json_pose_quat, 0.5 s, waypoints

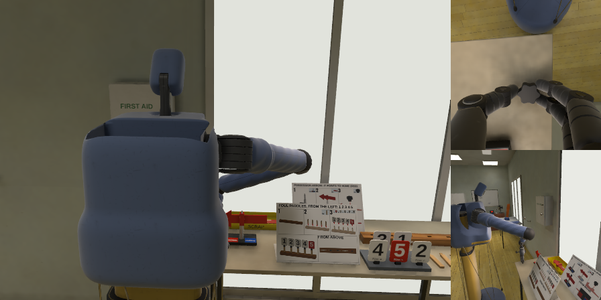R 538 -141 28, 0 -1 -100, 13 99 -1, 30, tips 0 -25 176, 15 27 178, -15 28 178. Base. Camera -1218 -273 1040, 97 5 -25, 5 -100 1
{"arm": {"position": [0.538, -0.141, 0.028], "rotation": [0.001, 0.065, 0.998, -0.003], "gripper": 0.030, "thumb": [0.000, -0.025, 0.176], "index": [0.015, 0.027, 0.178], "middle": [-0.015, 0.028, 0.178]}, "base": [0.000, 0.000, 0.000]}

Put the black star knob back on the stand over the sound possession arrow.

{"arm": {"position": [0.539, -0.145, 0.063], "rotation": [0.018, 0.023, 1.000, -0.009], "gripper": 0.015, "thumb": [0.000, -0.011, 0.171], "index": [0.015, 0.017, 0.175], "middle": [-0.015, 0.017, 0.175]}}
